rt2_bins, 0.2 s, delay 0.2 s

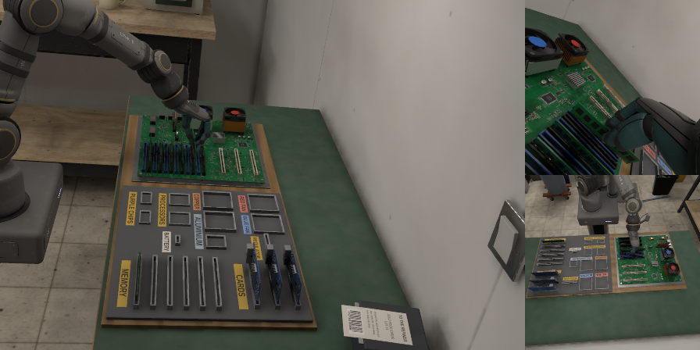R 478 237 79, 0 0 -100, 100 0 0, 0, tips 12 34 104, 20 44 106, 5 45 105. Base. Camera 381 -1149 798, 17 85 -49, 98 -12 13

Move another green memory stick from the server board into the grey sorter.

0 128 128 128 128 128 128 253 128 128 128 128 128 128 128 128 128 128 128 128
